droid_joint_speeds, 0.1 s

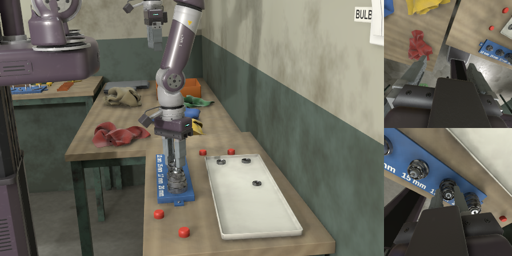R joints -3 66 12 121 0 -19 -32, 318 -174 64, 1 0 -100, 58 -81 0, 28. L joints 11 3 31 112 0 33 -11, 361 250 332, 0 0 -100, 0 -100 0, 94. Torso joints 919. Base. Camera 82 -1241 473, 25 93 -28, 96 -27 -4

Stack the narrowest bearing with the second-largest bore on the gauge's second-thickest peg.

[0.00, 0.00, 0.00, 0.00, 0.01, 0.01, 0.01, 0.54, 0.00, 0.00, 0.00, 0.00, 0.00, 0.00, 0.00, 0.00, 0.001, 0.000, 0.000, 0.00]
